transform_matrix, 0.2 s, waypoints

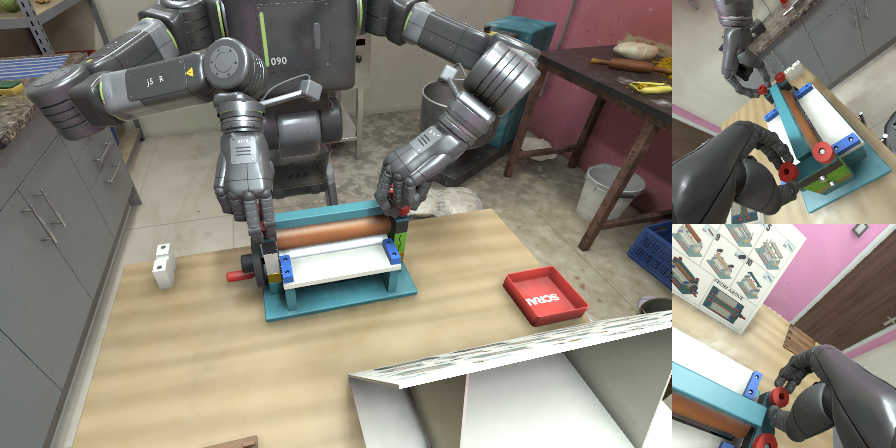R 513 -124 1061, 0 0 -100, 99 -10 0, 22, tips 16 29 124, 24 66 125, 5 67 125, -9 41 58, -22 41 53. L 519 98 1061, -1 0 -100, -1 100 0, 19, tips 15 -31 124, 24 -65 125, 6 -65 125, -10 -40 64, -21 -39 58. Base. Camera 966 -115 1429, -75 17 -64, 23 97 -1
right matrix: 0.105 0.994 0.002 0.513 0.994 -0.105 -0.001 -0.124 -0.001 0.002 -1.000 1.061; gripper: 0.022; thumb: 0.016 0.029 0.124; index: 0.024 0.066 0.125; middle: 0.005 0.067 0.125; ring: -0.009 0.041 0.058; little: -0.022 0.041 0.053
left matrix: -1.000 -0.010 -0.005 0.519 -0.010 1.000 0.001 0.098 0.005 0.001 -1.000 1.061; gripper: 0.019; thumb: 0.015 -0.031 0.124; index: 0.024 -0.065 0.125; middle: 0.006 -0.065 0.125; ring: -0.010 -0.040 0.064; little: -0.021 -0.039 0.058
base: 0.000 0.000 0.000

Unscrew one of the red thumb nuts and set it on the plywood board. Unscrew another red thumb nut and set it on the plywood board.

right matrix: 0.105 0.994 0.001 0.513 0.994 -0.105 -0.002 -0.124 -0.002 0.001 -1.000 1.061; gripper: 0.021; thumb: 0.017 0.031 0.124
left matrix: -0.980 -0.200 0.001 0.519 -0.200 0.980 0.005 0.099 -0.002 0.004 -1.000 1.061; gripper: 0.003; thumb: 0.017 -0.048 0.118; index: 0.023 -0.057 0.122; middle: 0.006 -0.056 0.121; ring: -0.010 -0.040 0.061; little: -0.020 -0.039 0.055
